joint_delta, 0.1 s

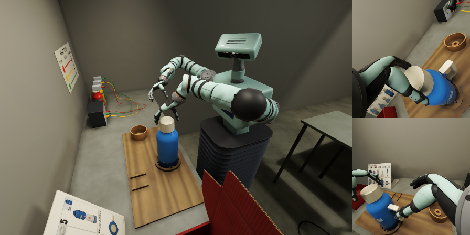R joints 70 96 -51 134 -103 29 -98, 446 -142 310, -1 83 -56, 100 0 -1, 73, tips 12 -4 105, 18 82 105, 4 82 105. L joints 120 58 -86 120 104 -87 110, 461 55 284, -2 0 -100, -99 15 2, 81, tips 13 11 103, 18 -89 104, 4 -89 105. Torso joints 224. Base. Camera 639 661 707, -29 -79 -54, -94 34 1

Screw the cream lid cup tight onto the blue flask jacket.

R501500500500499501501501t500499500m500501500 L571447431477556419708500t500500500i500500500m500500500 B500500500
